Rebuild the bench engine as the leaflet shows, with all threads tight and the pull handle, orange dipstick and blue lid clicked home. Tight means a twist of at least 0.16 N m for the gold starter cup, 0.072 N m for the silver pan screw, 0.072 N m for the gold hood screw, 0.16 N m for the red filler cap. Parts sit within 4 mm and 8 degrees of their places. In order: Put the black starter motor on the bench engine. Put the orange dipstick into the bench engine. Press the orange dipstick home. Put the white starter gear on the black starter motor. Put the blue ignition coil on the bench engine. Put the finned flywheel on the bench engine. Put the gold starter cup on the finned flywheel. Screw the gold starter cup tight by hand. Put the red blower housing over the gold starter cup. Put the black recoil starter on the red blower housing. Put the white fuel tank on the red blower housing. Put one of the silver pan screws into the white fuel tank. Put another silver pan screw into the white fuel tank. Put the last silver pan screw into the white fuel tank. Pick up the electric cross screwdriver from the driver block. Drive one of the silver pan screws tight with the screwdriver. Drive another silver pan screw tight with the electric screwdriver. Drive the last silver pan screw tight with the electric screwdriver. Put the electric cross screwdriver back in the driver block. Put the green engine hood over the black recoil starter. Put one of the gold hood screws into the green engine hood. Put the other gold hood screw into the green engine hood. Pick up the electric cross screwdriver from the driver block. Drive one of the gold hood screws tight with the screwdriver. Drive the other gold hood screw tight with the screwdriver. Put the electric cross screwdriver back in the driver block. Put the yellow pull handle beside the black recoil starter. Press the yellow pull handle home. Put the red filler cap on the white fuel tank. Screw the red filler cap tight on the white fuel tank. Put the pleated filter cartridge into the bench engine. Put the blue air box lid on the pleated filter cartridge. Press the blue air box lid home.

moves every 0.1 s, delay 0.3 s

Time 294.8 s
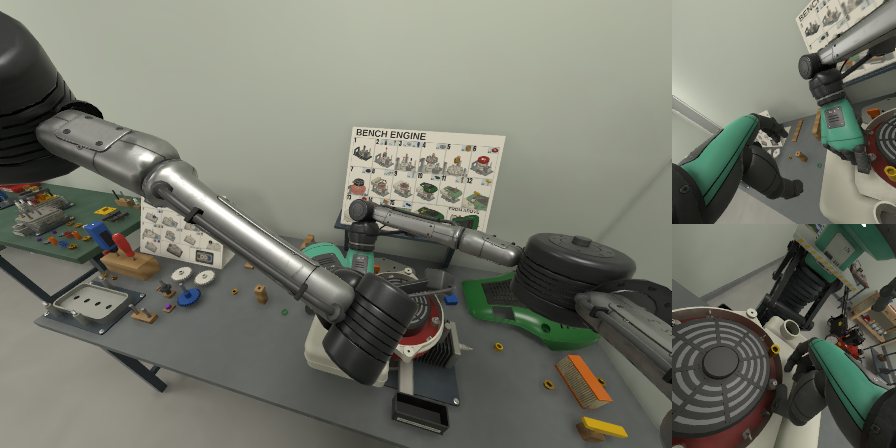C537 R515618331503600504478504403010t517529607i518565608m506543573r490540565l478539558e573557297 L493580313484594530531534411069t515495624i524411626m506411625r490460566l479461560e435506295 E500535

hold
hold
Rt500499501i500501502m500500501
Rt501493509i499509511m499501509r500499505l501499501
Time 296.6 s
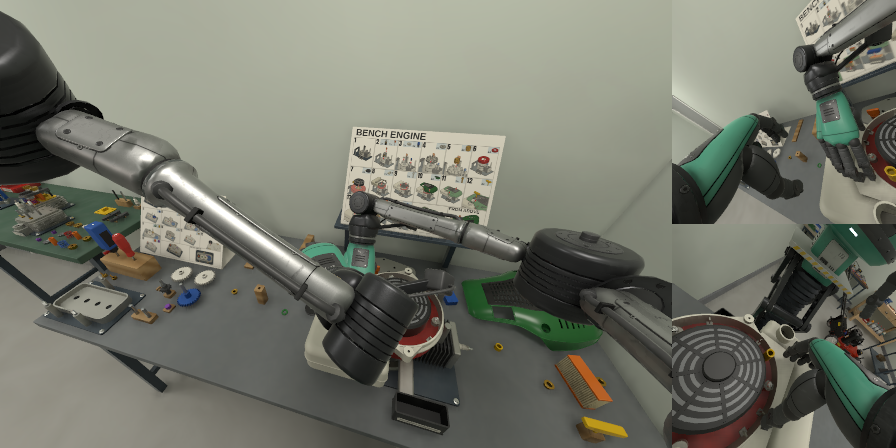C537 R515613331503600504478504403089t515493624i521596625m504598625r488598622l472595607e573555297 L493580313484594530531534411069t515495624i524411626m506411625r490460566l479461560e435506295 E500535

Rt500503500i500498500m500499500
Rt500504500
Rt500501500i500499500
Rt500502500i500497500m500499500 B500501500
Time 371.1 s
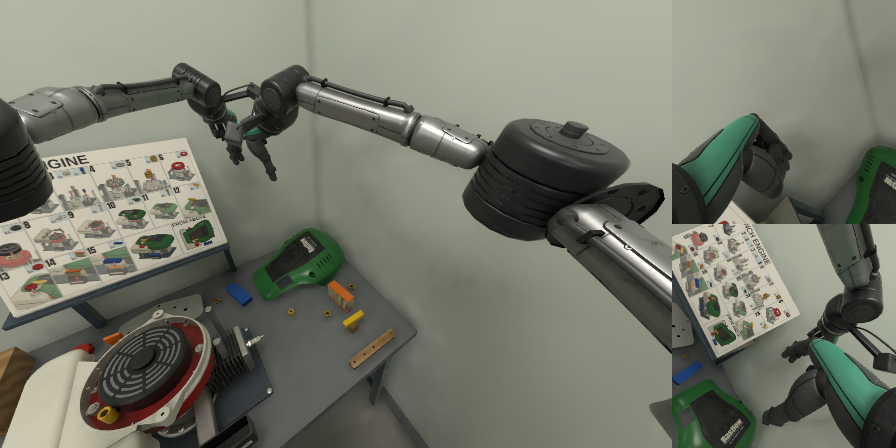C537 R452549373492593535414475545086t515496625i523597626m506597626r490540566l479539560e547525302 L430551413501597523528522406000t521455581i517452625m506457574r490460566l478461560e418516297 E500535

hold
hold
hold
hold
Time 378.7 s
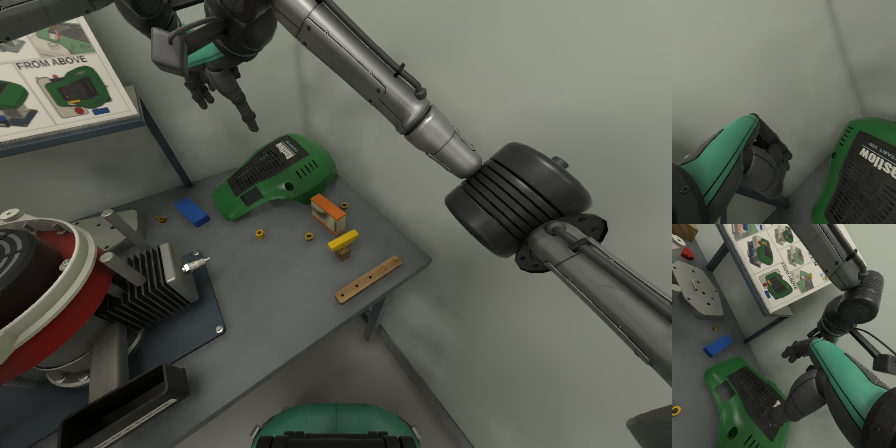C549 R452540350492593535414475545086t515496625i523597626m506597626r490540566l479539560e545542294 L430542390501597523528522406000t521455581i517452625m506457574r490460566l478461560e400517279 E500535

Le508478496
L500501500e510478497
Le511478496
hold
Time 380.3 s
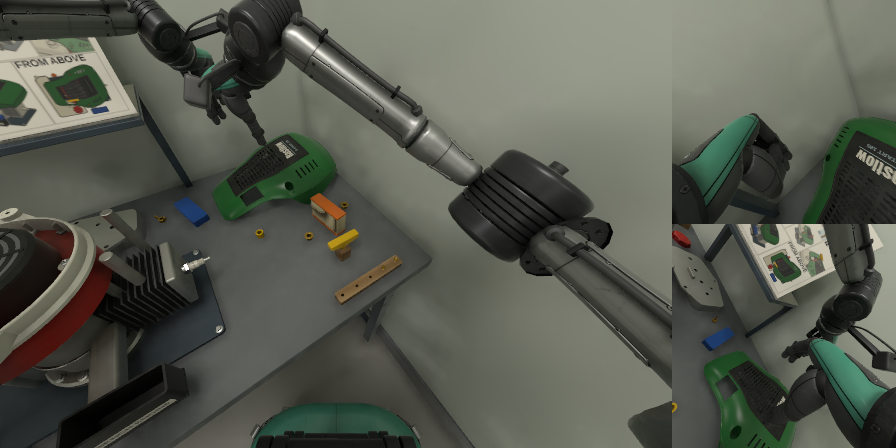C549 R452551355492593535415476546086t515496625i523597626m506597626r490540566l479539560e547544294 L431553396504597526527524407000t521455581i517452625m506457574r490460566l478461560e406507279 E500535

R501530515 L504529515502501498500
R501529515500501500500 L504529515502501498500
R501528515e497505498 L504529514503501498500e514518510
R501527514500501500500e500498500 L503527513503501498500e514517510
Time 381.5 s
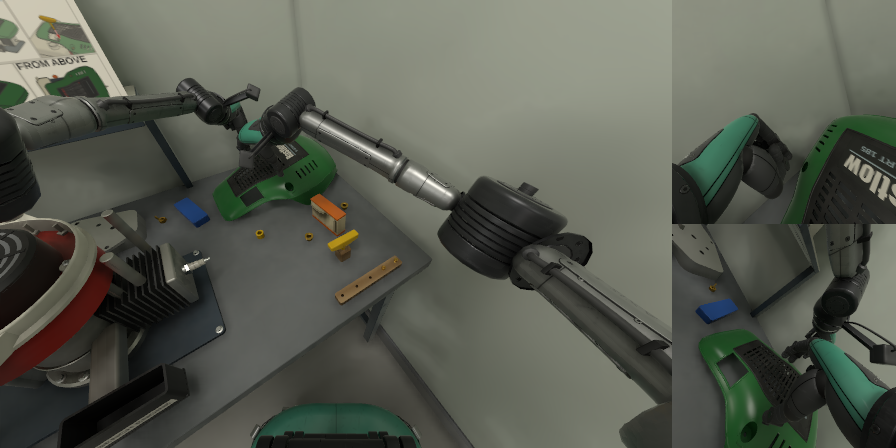C549 R454578370493593535416476548086t515496625i523597626m506597626r490540566l479539560e545550292 L435580410513593533527529408000t521455581i517452625m506457574r490460566l478461560e416526290 E500535

hold
hold
L501499500
R501499500
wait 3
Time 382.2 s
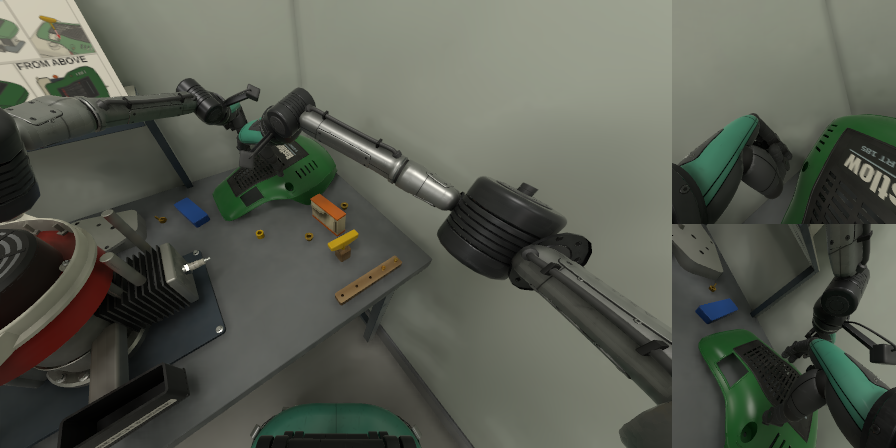C549 R454578370493593535416476548086t515496625i523597626m506597626r490540566l479539560e545550292 L435580410513593533527529408000t521455581i517452625m506457574r490460566l478461560e416526290 E500535

Re503496501
Re505488503
Re506482504
R501500500500501500500e506480504
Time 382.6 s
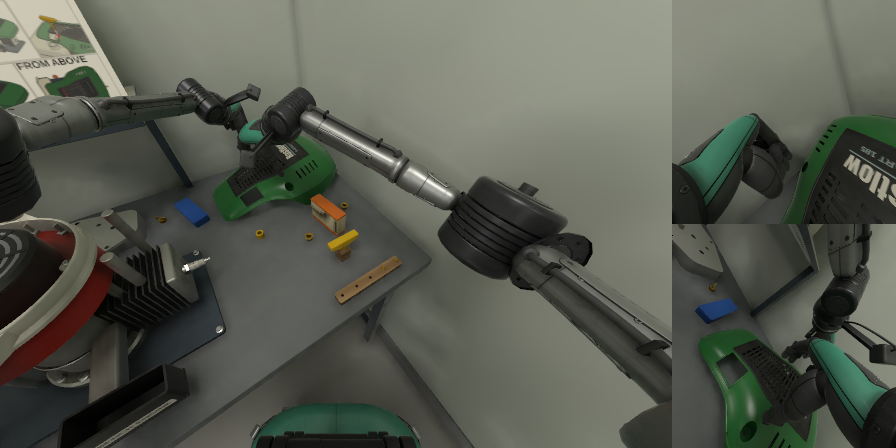C549 R454578370493593535416476548086t515496625i523597626m506597626r490540566l479539560e545550292 L435580410513593533527529408000t521455581i517452625m506457574r490460566l478461560e417526290 E500535

Re505479504
Re503484502
hold
hold
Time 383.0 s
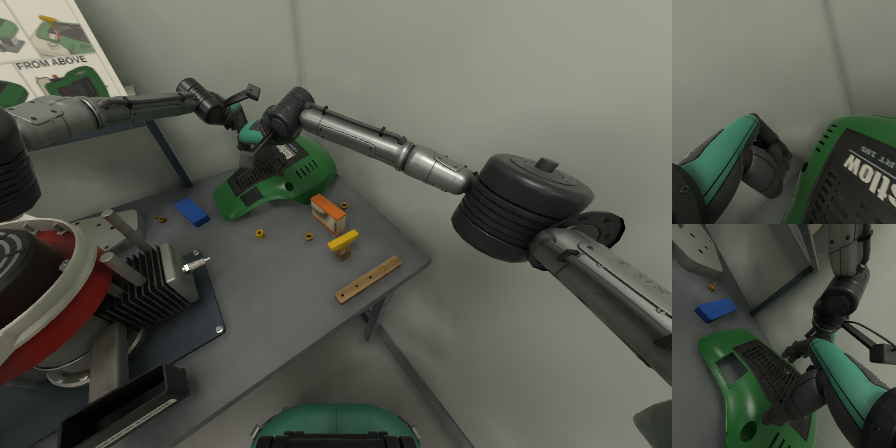C549 R454578370494593536416476549086t515496625i523597626m506597626r490540566l479539560e547544294 L435580410513593533527529408000t521455581i517452625m506457574r490460566l478461560e416525290 E500535

hold
hold
R502506501 L502506500
R503513501 L503513500500500501500
R505518502 L504518501
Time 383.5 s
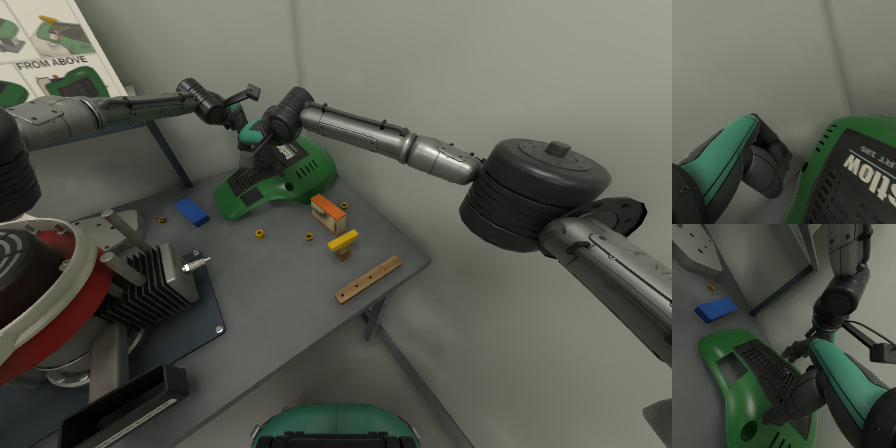C549 R454578370494593535416476549086t515496625i523597626m506597626r490540566l479539560e548540294 L435580410513593533527529408000t521455581i517452625m506457574r490460566l478461560e416526290 E500535

R505518503500500501500 L504517502
R505516503 L504515502
R504513502 L504512501
R503511501 L503511501
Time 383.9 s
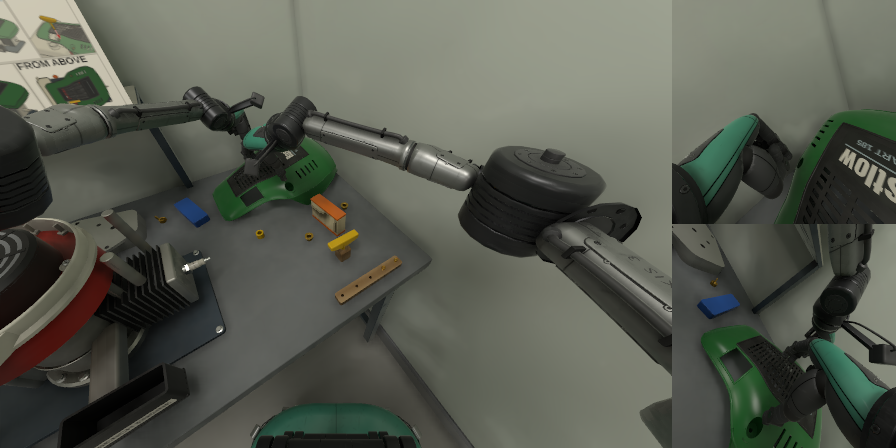C549 R455583370494593535416476549086t515496625i523597626m506597626r490540566l479539560e548542294 L436584411512594533526529408000t521455581i517452625m506457574r490460566l478461560e418528291 E500535

R502510501 L503510501
L501506501
R500502500
hold
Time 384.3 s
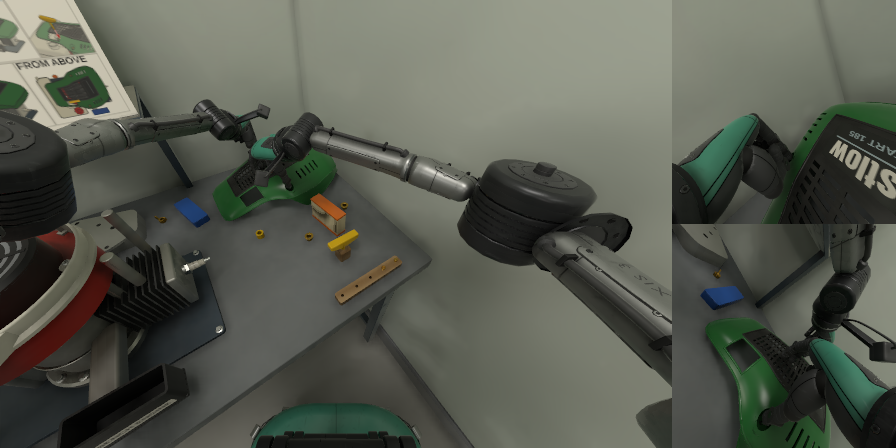C549 R457589371493593535416475549086t515496625i523597626m506597626r490540566l479539560e549545294 L437590411512594533526529408000t521455581i517452625m506457574r490460566l478461560e421532292 E500535

hold
R499502502 L501500499
R498502505 L503500496
R496502508 L504500494i500501500
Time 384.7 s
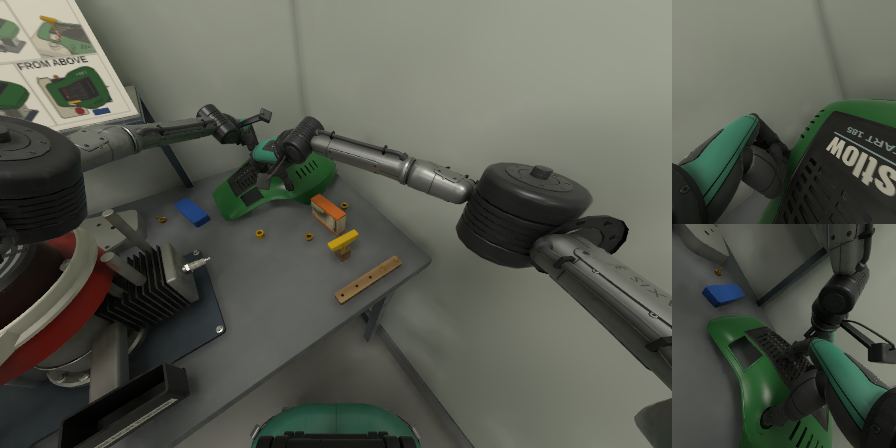C549 R457590372493593535416475549086t515496625i523597626m506597626r490540566l479539560e549546294 L438592412512594533526529408000t521455581i517452625m506457574r490460566l478461560e422533292 E500535

R495502509t500501500 L504500493
R496501508 L504500494i501504499
R498501506t499507502
Rt498511502 Li501507498
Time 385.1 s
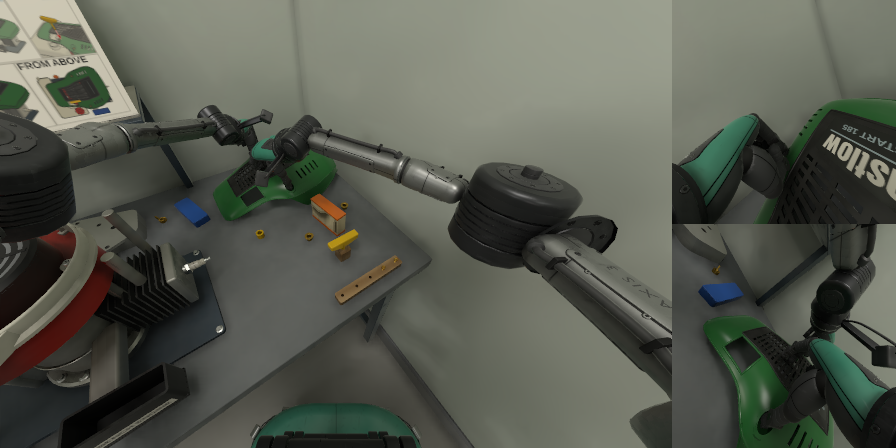C549 R456590373493593535416476549090t516493624i523597626m506597626r490540566l479539560e546546294 L438592410512593533526530408000t521455581i516448626m506457574r490460566l478461560e420532292 E500535

R499501502t497513503 L504500498i501510497
R499501502t497516503 L504500497i502512497
R498501503501499501500t497517503 L504501497i502514496
Rt497519503 L505501497i502515496
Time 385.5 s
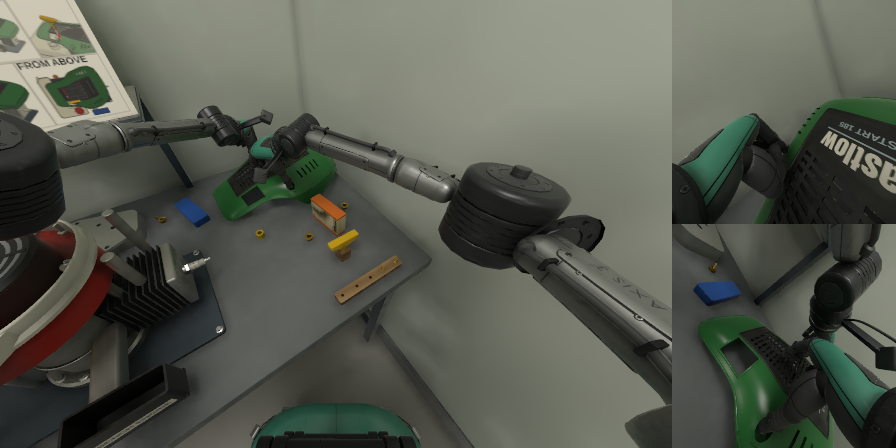C549 R455590375494594535416476549096t517486622i523597626m506597626r490540566l479539560e543546293 L439592409512593534527530408000t521455581i516442627m506457574r490460566l478461560e419531291 E500535

Rt497520503 Li503517495
Rt497521503 Li503520494
Rt497522503 Li504523493
R498501502t497523503 Li504524493
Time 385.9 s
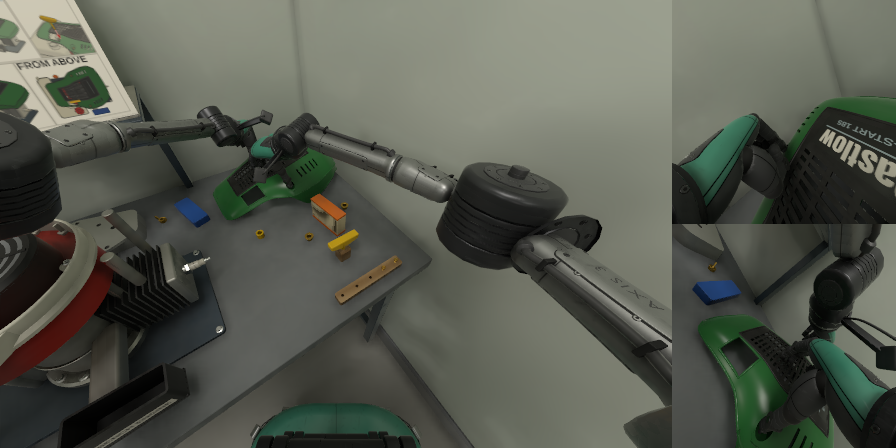C549 R455590376494594534416477549094t516488623i523597626m506597626r490540566l479539560e542546293 L438592409511594534527530408000t521455581i515439628m506457574r490460566l478461560e418530291 E500535

Rt496524503 Li504525492
Rt496525503 Li505526491
Rt496527503 Li505526491
Rt496528503 Li505527490
R498498502t496529502 L508500497i505528489
R498496502t496531502 L508497497i505530488
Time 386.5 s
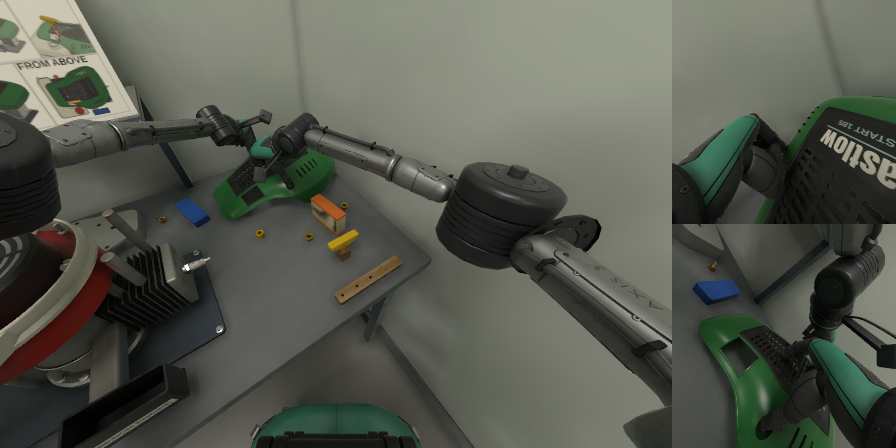C549 R455590376495594534416477550093t516489623i523597626m506597626r490540566l479539560e542546293 L438591409511593534527530409000t521455581i515442627m506457574r490460566l478461560e418530291 E500535

R498492501t495532502 L508493496i506531487
R498487500t494532502 L509490495i505532487
R499483500t492532502 L510487494
R500481499t490533502 L510484493i506531487
R501481497t489534502 L511484492
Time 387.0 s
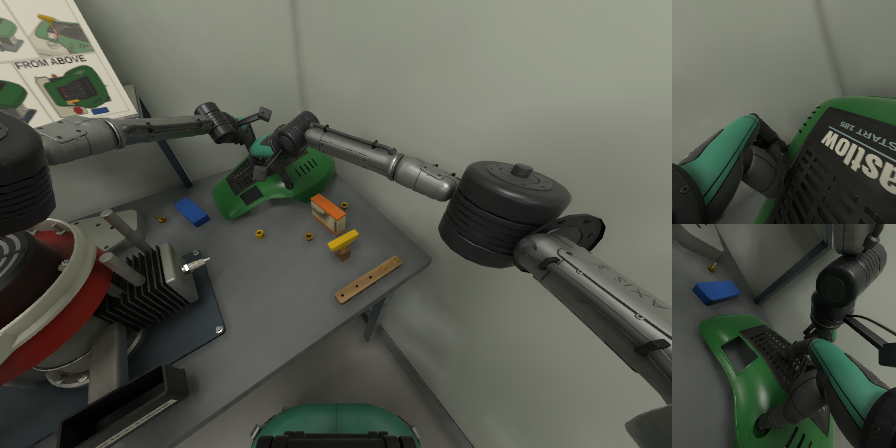C549 R456589375494594534416477550092t519491623i523597626m506598625r490540566l479539560e543545293 L438590408511594534527530408000t521455581i516442627m506457574r490460566l478461560e417529290 E500535

R502481496t488535502 L511485492
R501487498t488535501 L511490493i506530486
Rt487535501 Li506530486
Rt492520503i500499500m500498500 L508499496499501499500i506530486
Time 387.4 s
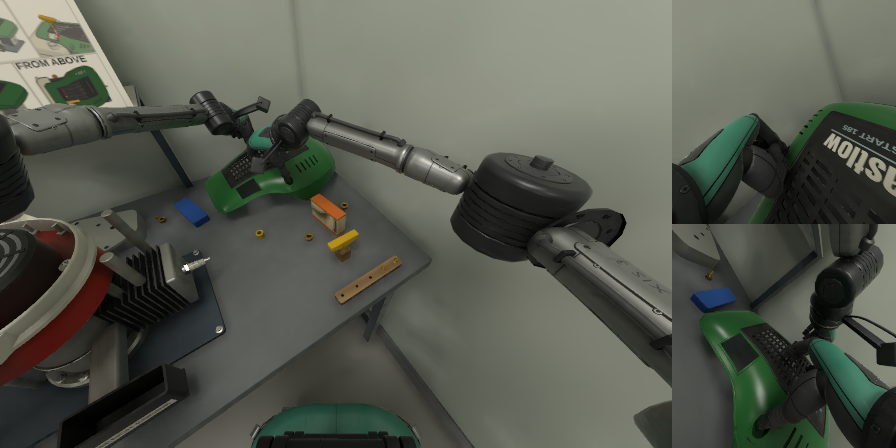C549 R456584374493594535417476550093t520490623i523597626m506598625r490540566l479539560e547543294 L439584407511594534527530409000t521455581i516445627m506457574r490460566l478461560e415526289 E500535

R498496502t496518503i500495501m500495500r500500498l500500498
Rt497523503i500492501m500492500r500500497 Li506530485
Rl501500497 Li506530485
Rt494524504i500496500m500496500r500500497
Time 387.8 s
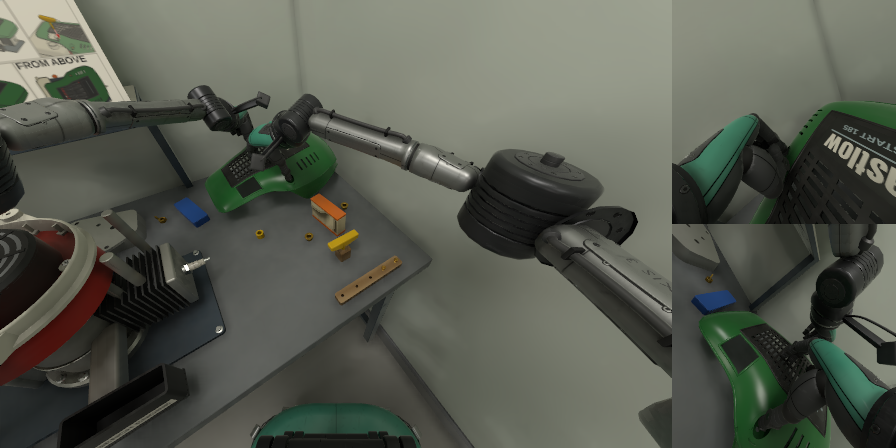C549 R457582373493594534417476550094t519488623i523597626m506597625r490540566l479539560e549542294 L439582406511594533528529408000t521455581i516447626m506457574r490460566l478461560e414524289 E500535

Rt493521504i499500500m500499500r500500497l501501497 Li506528485
Rt492517504i500503500m500501501 L507498497i505526486
R499491502t492516504m499502501r500500497l500500498 L507492496
R499483501t492515504i500503500m499503501r500501498l500501498 L508484496i505525486
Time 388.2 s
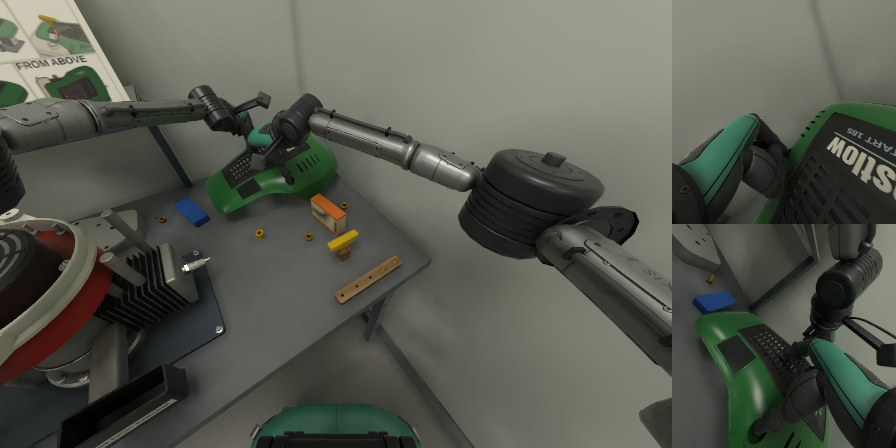C549 R457581372493594535416475549093t523484622i524592626m507593625r490540562l479539556e549542294 L440582406511594533528529408000t521456580i517452624m506457574r490460566l478461560e414524289 E500535

R500475500l500501499 L508476495
R500471499t492521505i500499500m500499500r500501500 L508472494
R501468499t492527506i500496500m500496500 L508469494
R501467499t493534506i500492501m500492500r499501499l500500499 L508469494i505523487
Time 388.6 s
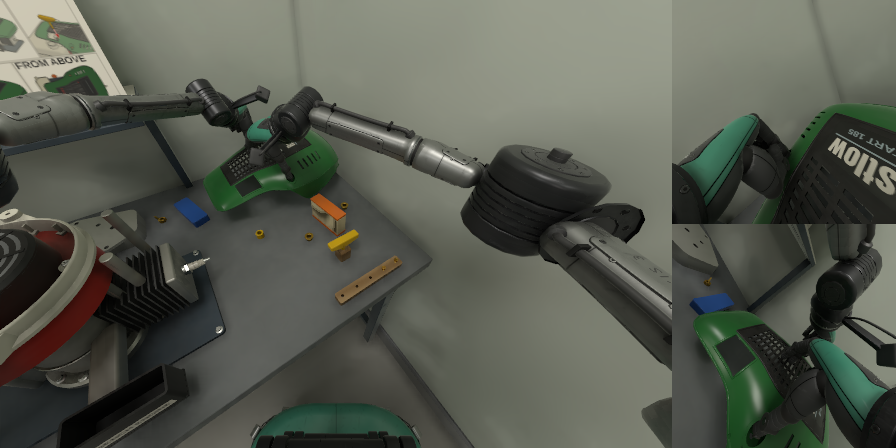C549 R457577372493593535417475549096t523481621i524595626m506595626r490541559l479540554e549541294 L440578406511594533527529408000t521456580i518454624m506457574r490460566l478461560e414523289 E500535

R501467499t493535506m500492500r499501498 L509469494
R501467499t493531506i500495501m500494500l500501498 L509468493
R501468499t492525505i499500500m500499500r500501498 L509467493i505524487
R501467499t492520504i500503499m500502500r500501498 L509467493
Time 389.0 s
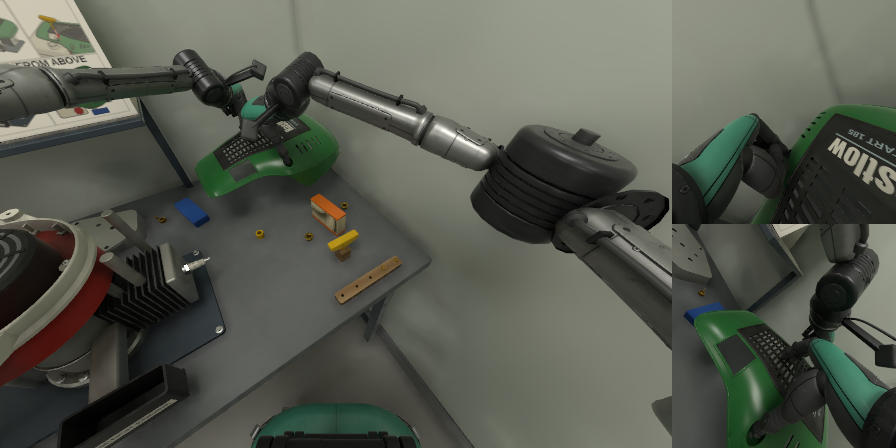C549 R458565371493593535417475549094t524483621i524592626m506593626r490542559l479541553e551537295 L441567405511594533527529408000t521456580i517453624m506457574r490460566l478461560e412519287 E500535

R501468498t492518504i500504499m500503500 L509467493
R501468498t491516504i500504499m500504500r500500501 L509468493
R502468498t491515504i500503500m500504500l501499501 L510467493
R502468497t491515504i500503500r500499503l501499502 L510467492
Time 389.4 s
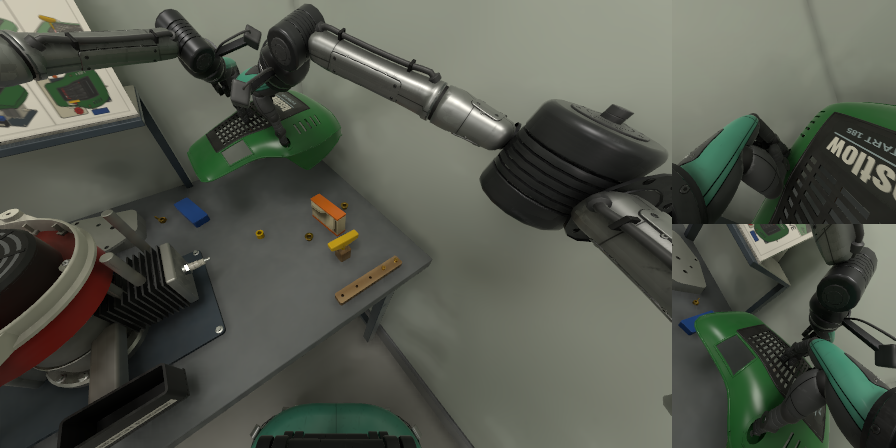C549 R459553370493593535417475549093t524484621i523592626m506591625r490543556l478542551e551531295 L442554404511594533527529408000t521456581i517452625m506457574r490460566l478461560e411514285 E500535

R502468496t491515504r500499503l501498503 L510467492
R502468496t492519505i500499500m500499500r500499503l500499503 L510468492
R502468497t492524505i500496500m500496500r500500501l500500501 L510467492
R502469497t492531506i500493501m500493500r500501498l500501499 L510468491
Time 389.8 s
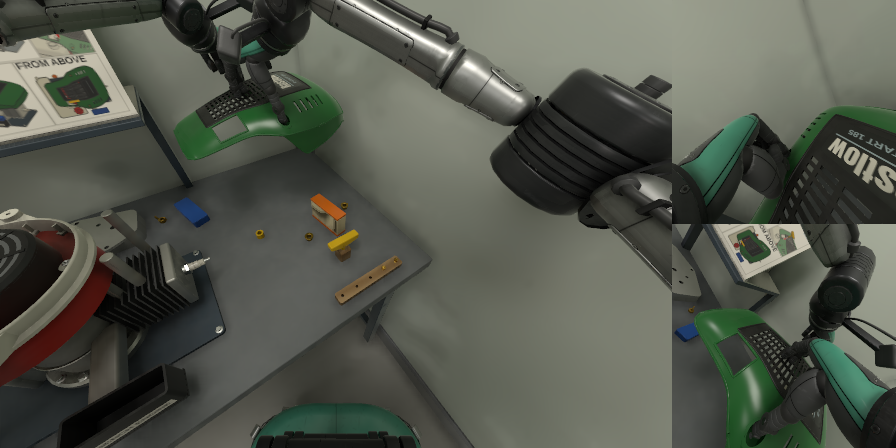C549 R460541368493593535417475549096t524481621i523596626m506596625r490542559l479541553e551526294 L443542402511594533527529408000t521456581i517453624m506457574r490460566l478461560e411510284 E500535

R503469497t492529506i500494501m500495500l500501498 L510468491i505523487
R503469497t491524505i500498500m500498500r500501497l500501498 L510469491500500499500
R502473497t491521505i500501500m500502500r500501497l500501498 L510471492i505524487
R501478498t491519505i500502500 L509475492500501500500
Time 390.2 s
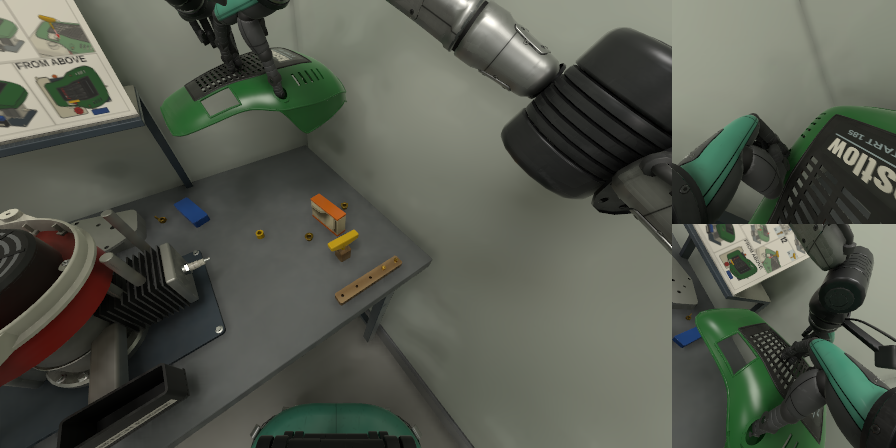C549 R462528366493594535416475549095t524483621i523593626m506592625r490542559l478541554e551520294 L445530400511594533527529408000t521456581i517452625m506457574r490460566l478461560e412506283 E500535

R500486499t491517504i500502500m500503500r499500500l501500500 L508483494i505525486
R499493501t491516504i500502499m500503500r500499502l501499501
Rt491518505i500501500r500499503l501499502
Rt491519505m501500500 Li505525486
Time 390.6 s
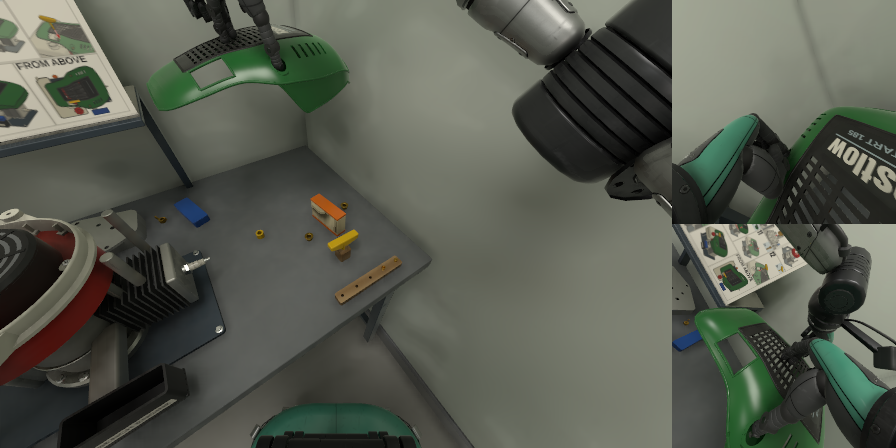C549 R463518365493593535416475549096t524481621i523594626m506593625r490543556l478542552e549515293 L446520398511594533528529408000t521456581i517452625m506457574r490460566l478461560e414503283 E500535

Rm500499500
Rt492523505i500498500m500498500r500500499 Li505525486
Rt492528506i500496500m500496500l500500499 B500499500
Rt492528506m500496500r500501498l500501498 B494496500
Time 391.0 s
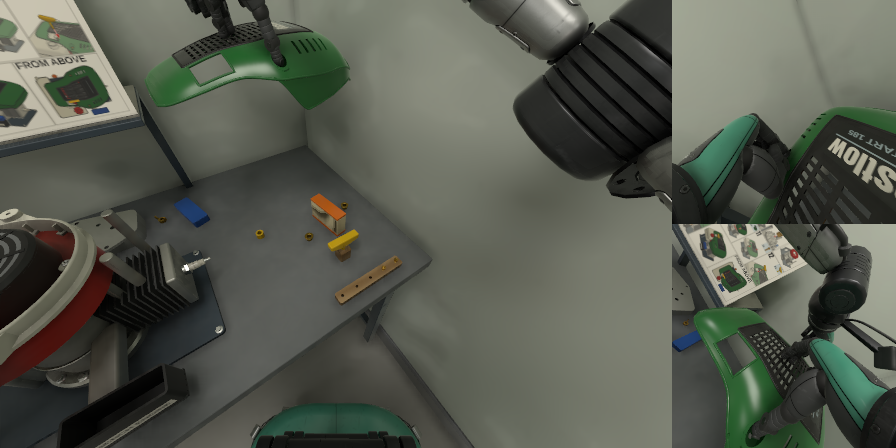C549 R463518364493594535416476549096t524481621i523595626m506595625r490542559l479541553e549515292 L446520398511594533528529408000t521456581i517453624m506457574r490460566l478461560e415502282 E500535

Rt491525505m500497500r500501498 L507497496 B483490500
Rt491521505i500499500m500500501 B470482500
Rt491519504i500501500m500502500 Li505525486 B459475500
Rt491517504i500502500 Li505525487 B453471500
Rt491516504m500503500r500499501l500499501 B452471500
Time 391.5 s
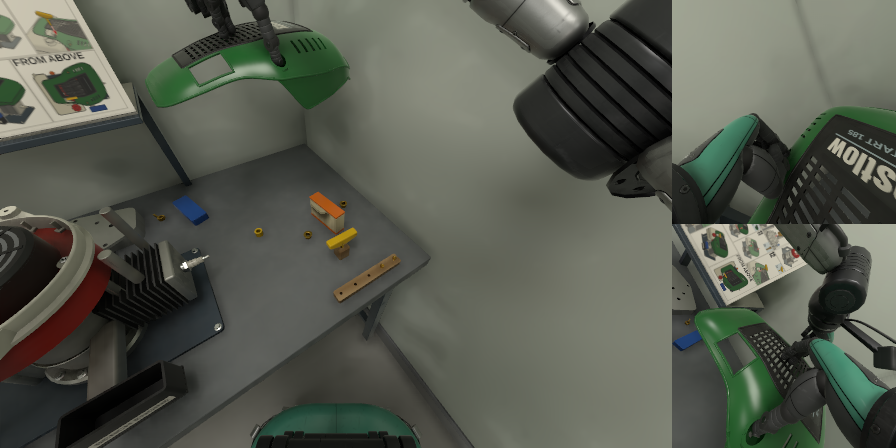C550 R463519364493594534416476549096t524482621i523593626m506593625r490543557l478542552e550514291 L446521398511594532528528408000t521456581i517452625m506457574r490460566l478461560e416502281 E500536

Rt491515504i501502500r500499503l501499502 Li505525487 B457474500
Rl501499503 B465479500
Rt491519505i500499500m500499500 B478486501
Rt491525505i500496500m500496500l500500501 B491495501
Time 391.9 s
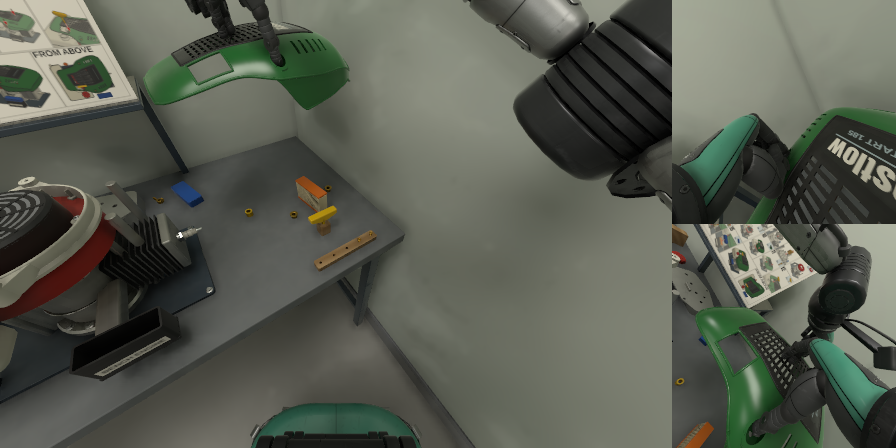C549 R463517364493593535417475549096t524483621i523595626m506595625r490543557l478542552e549515293 L446519398511594533527529408000t521456581i517452625m506457574r490460566l478461560e414502283 E500535

Rt492530506i500494501m500494500r500500498l500500498 B497503500
Rt492529506 B494509499
Rt491524505i500498500m500498500r500501497 Li505524488 B488514500
Rt491521505i500501500m500501500l500501498 B483519501
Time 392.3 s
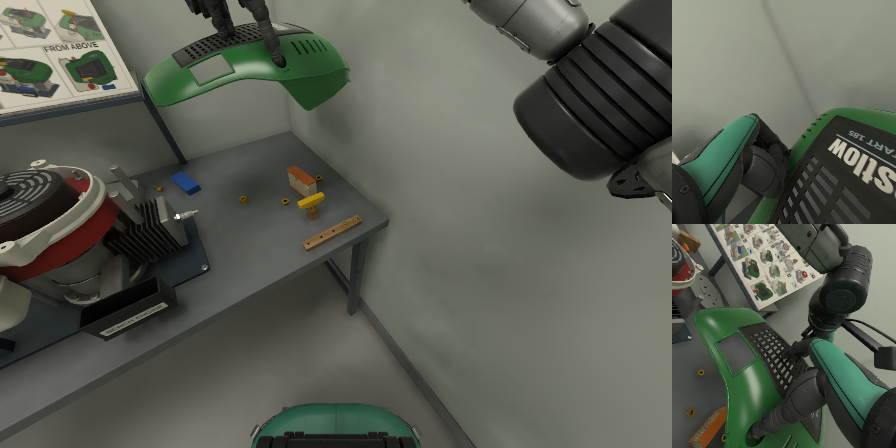C549 R463517364493593535417475549096t524481621i523595626m506595625r490542560l479541554e548515294 L446519398511594534527530409000t521456581i517453624m506457574r490460566l478461560e414503284 E500535

Rt491519505m500502500l500501499 B479524501
Rt491517504i500502500m500503500r499500500l500500501 Li505523488 B475528500
Rt491517504m500503500r499499502 B472532500
Rt491519505r500499503l501499502 B469536500
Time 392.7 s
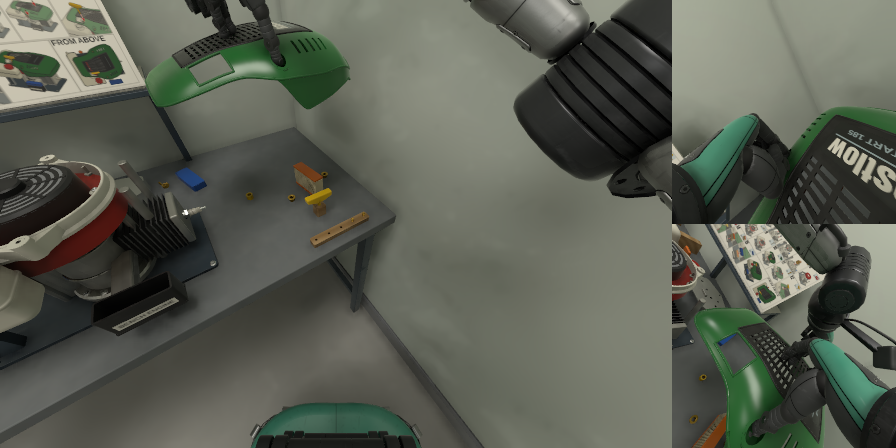C549 R463518364493594534417475549095t524483621i524593626m506592625r490542557l478541552e549514292 L446520398511594533528529408000t521456581i517452625m506457574r490460566l478461560e414502282 E500536

Rt491521505i500499500m500499500r500500501 B467539501
Rt491522505i500498500m500497500r500501499l500500499 B464542501
Rt491524505i500497500r500501498 B463543501
Rt491523505r500501498l500501498 B462544500
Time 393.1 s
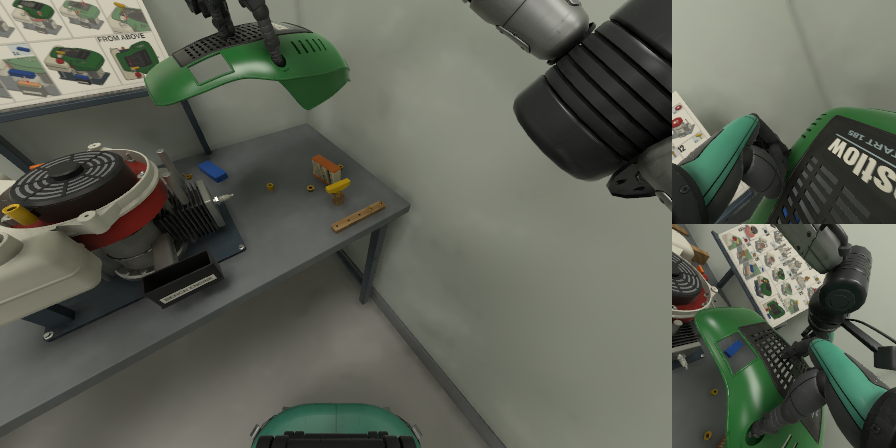C549 R463518364493594534417476549096t524482621i523595626m506595625r490542559l478541553e549515292 L446520398511594533528529408000t521456581i517452625m506457574r490460566l478461560e414502282 E500536

Rt491521505i500499500m500500501 B463544500
Rt491518504i500501500m500501500 B463543500
Rt491517504r500499501l501500501 B464541501
Rt491516504i500501500m500502500r500499502l501499502 B466539501
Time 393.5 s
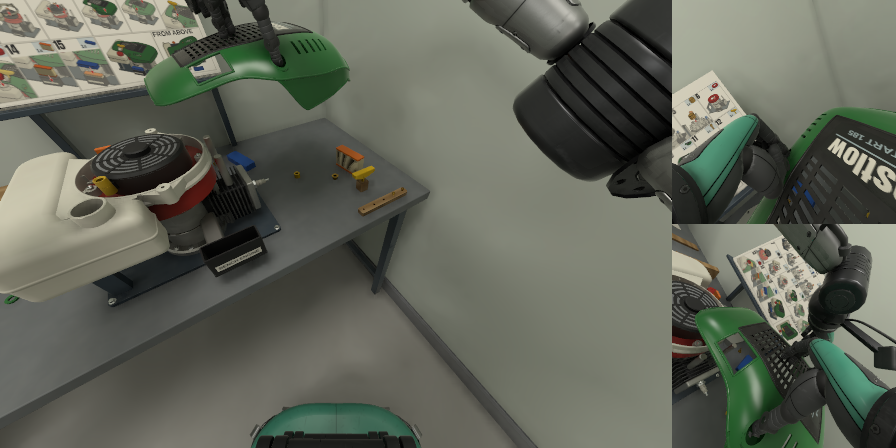C549 R463518364493594535417476549096t524483621i523594626m506594625r490543557l478541552e549515293 L446520398511594533528529408000t521456581i517452625m506457574r490460566l478461560e415502283 E500535

Rt491515504i500501500r500499503l501499503 B468537501
Rr500499503l500499503 B471534500
Rt491518505i500499500m500499500 B474530500
Rt491523506i500497501m500496500r500500499l500500499 B479525500
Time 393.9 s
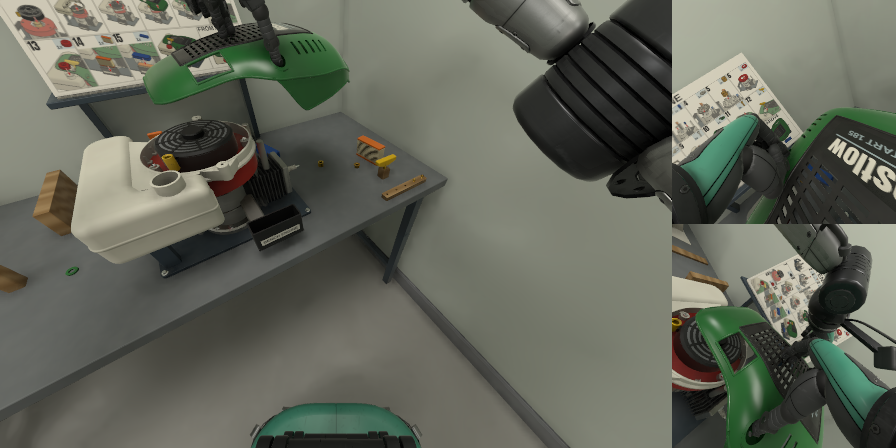C549 R463518364493594535417476549096t524483621i523595626m506595625r490542558l479541552e549515293 L446520398511594533528529408000t521456581i517452625m506457574r490460566l478461560e415502283 E500535

Rt492527506i500495501m500495500r500501497 B483520501
Rl501501498 B487515501
Rt493542506i500489501m500490500l500501499 B491510500
Rt494552504i499484501m500485499l500501499
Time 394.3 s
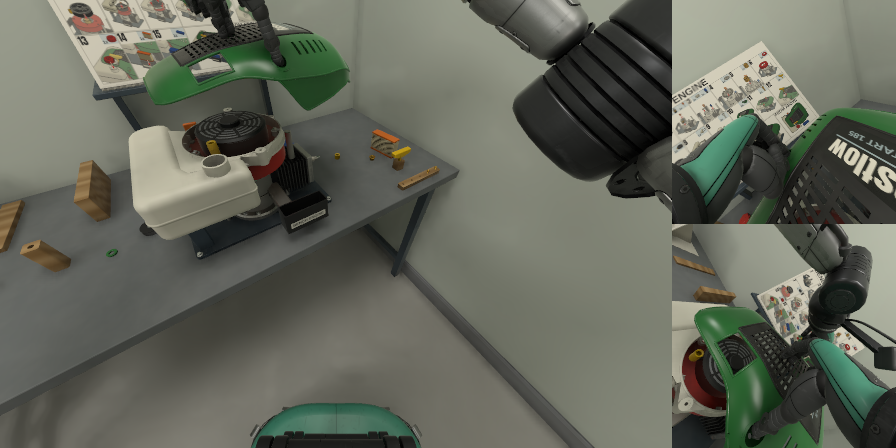C549 R463518364493593535416476549096t524481620i523595626m506595625r490541560l478540555e550515293 L446520398511594533528529408000t521456581i517452625m506457574r490460566l478461560e415502283 E500535

Rt493543504i500489500m500490499r499501498l500501499
Rt492530504i500499500m500501500l500501498 Li505526487
Rt490521503i500506500m500508501 Li505527487
Rt490516503i500508500m500509501 Li505528486
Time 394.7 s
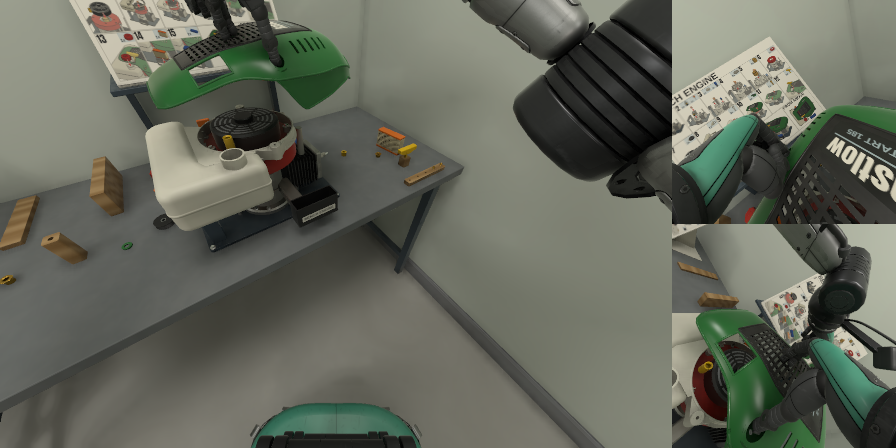C549 R463518364493593535416476549090t525485622i523590627m506589625r490542558l479541553e550515293 L446520398511594533528529408000t521456581i517451625m506457574r490460566l478461560e415502283 E500535

Rt490514503i501507499m500507500 Li506529486
Rt490514503i501505499m500505500l500499500 Li506529485
Rt490514503i501504499m500504500r500499501l501499501 Li506528485
Rt490516504m500503500r500499503l501499502 Li505526486
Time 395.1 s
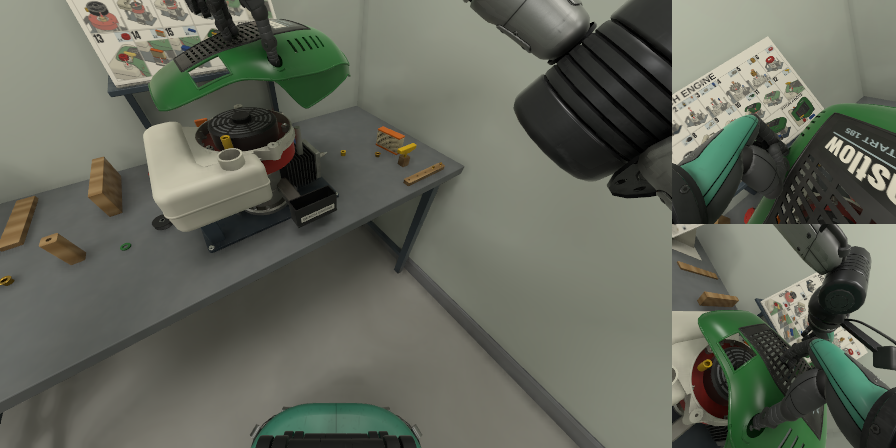C549 R463518364493594535416476549087t526487623i523589627m506589626r489543556l478542551e549515292 L446520398511594533528529408000t521456581i517448626m506457574r490460566l478461560e415502282 E500536

Rl501499503
Rt490520505i500499500m500499500
R496499501500499501500t491523506m500498500r500500499l501500500 L505498495
R494501500499499502500t491524506i500498501m500497500r500501498l500501498 L502500495498501502500
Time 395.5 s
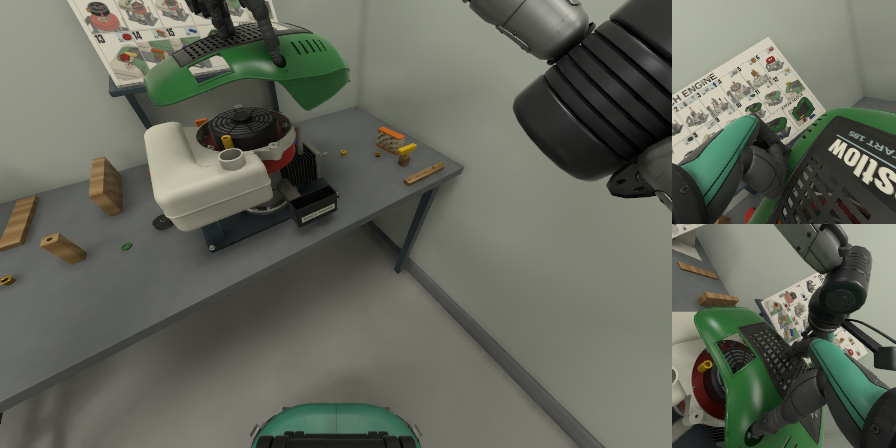C549 R463518364493594535416476549096t525481621i524594626m506594626r490542557l478541551e549515292 L446520398511594533528529408000t521456581i517453624m506457574r490460566l478461560e415502283 E500535

R491503500498499504500t491523506 L498502495497501504500
R489504501497500505500t491522505i500499500m500499500r500501498 L497503495496502504500i505524487
R488505501497500506500t491523506 L495504494496502505500
R487506500497499506500t491524506i500499500m500499500l500500499 L495504494496501505500
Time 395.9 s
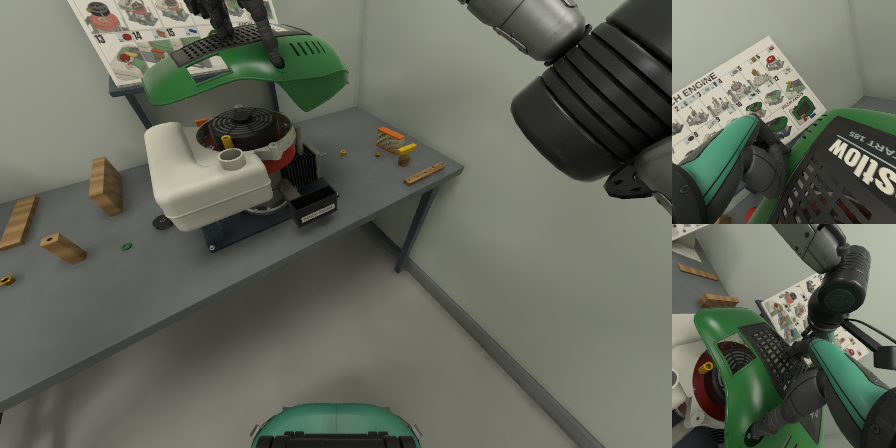C549 R462518364492594533417475550096t525481620i524594626m506594625r490542558l479541553e549515293 L445520398510594532527529408000t521456581i517453624m506457574r490460566l478461560e415502283 E500535

R488505500497499505500t491522505m501500500 L496504494496501505500i505524487
R490503500498499504500t491520505i500501500m500501500 L498502495496501504500i505523487
R493502501499499503500m500502500r500500501l501500501 L501500495497501503500
Rt490518505r500499502l501499502
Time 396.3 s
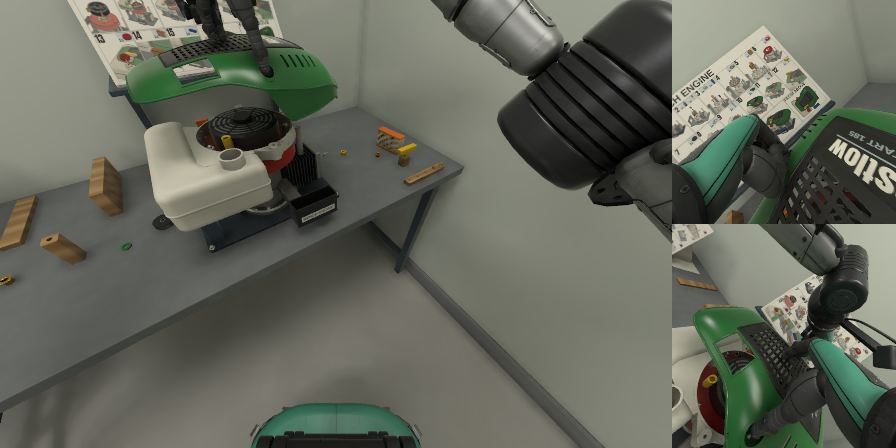C549 R458521363484595529419471551096t525481620i524594626m506593625r490543556l478542551e547518293 L441523397503596527525526407000t521456580i517453624m506457574r490460566l478461560e415503283 E500535

Li505524487
Rt491520505i500499500m500499500 L506497497
Rt491524506i500498500m500498500
Rt491525506i500497500m500497500r500501499l500501499
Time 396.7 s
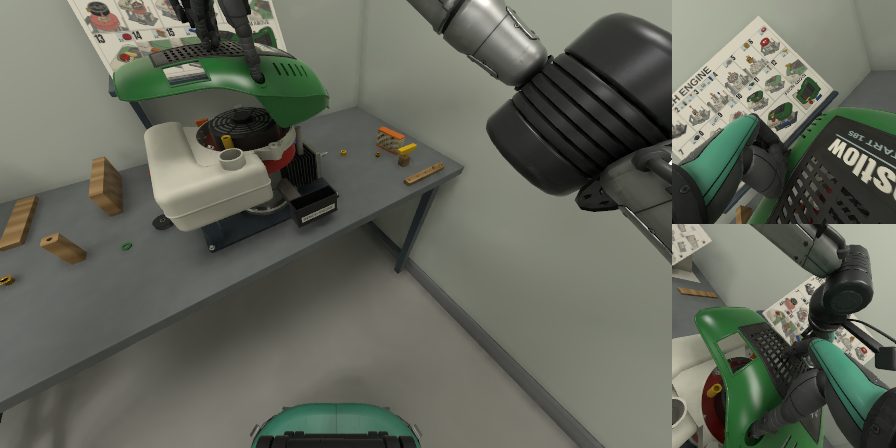C549 R455522363480595525420470552096t525481621i524595626m506595625r490543557l478541552e546519293 L438525396498597524524523406000t521456581i517452625m506457574r490460566l478461560e415503283 E500535

Rt491524506i500498501m500498500r500501498
Rt491522505i500499500m500499500 L506497496i505525487
Rt491520505i500501500m500501500
R499498501r500500501 Li505525487
R499502501t491518505m500502500r500499502l501499501 L506500496
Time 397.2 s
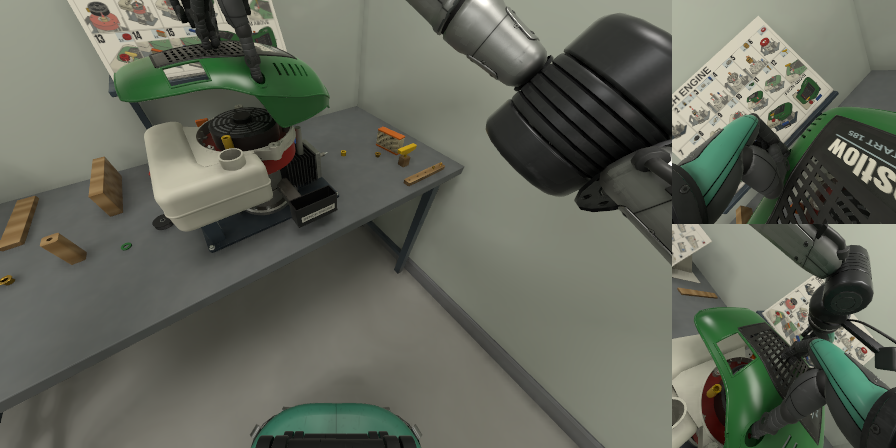C549 R455522363480595526420469552096t524481621i523594626m506593625r490543557l478541552e546519293 L438525396498597524524523406000t521456581i517452625m506457574r490460566l478461560e416503283 E500535

R499508501t491517505i500501500l501499502 L506507495500501499500
R498515501t491519505i501500500r500499502 L506514495
R498519500501499499500t491523506i500499500m500498500r500500501 L505518495501501498500i505524487
R498521500t492535507i500492501m500492500 L505519495
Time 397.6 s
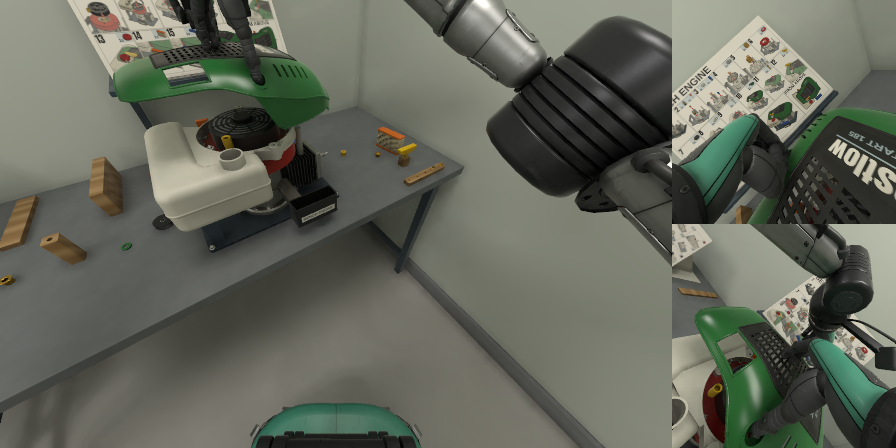C549 R455523363480595526420469552096t525481620i523595626m506595625r490542558l478541552e546519293 L438525396498597524524523406000t521456581i517452624m506457574r490460566l478461560e415503283 E500535

R499519501t493551505i499484501m500484499 L505518495
R499517502r500501498l500501499 L506516496i505523487
R499516502502499500500t492539505i500494501m500495500l500501498 L507515496
R499516502t491526504i500503500m500505501r500501497 L508515496
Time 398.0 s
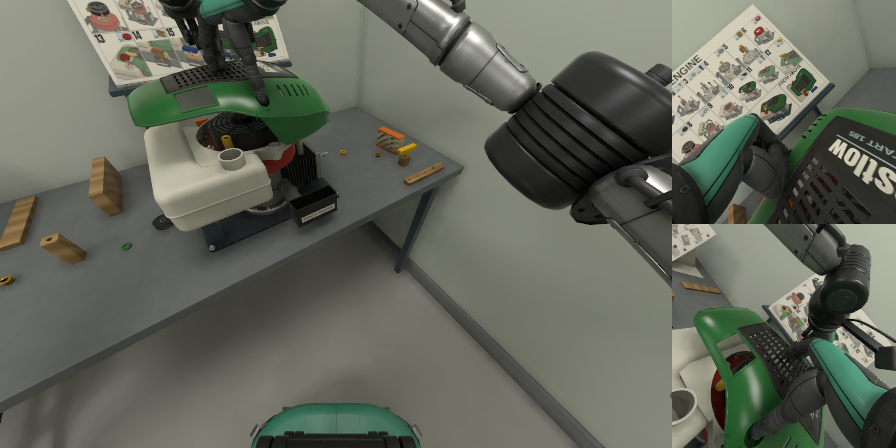C549 R455531362481595526420470552096t525481621i523593626m506592625r490542559l479540554e548524294 L438534395499597525524524406000t521456581i517452624m506457574r490460566l478461560e411506282 E500535

R499516502501499500500t490519503i501507500m500509501l500501498 L507514496i506530485
R499515502t490516503i501508499m500509500 L507513496
R499513502t490515503i501506499m500506500 L506511496i506530484
R499509502t490515503i500505499m500504500r500500501l501499501 L506507496
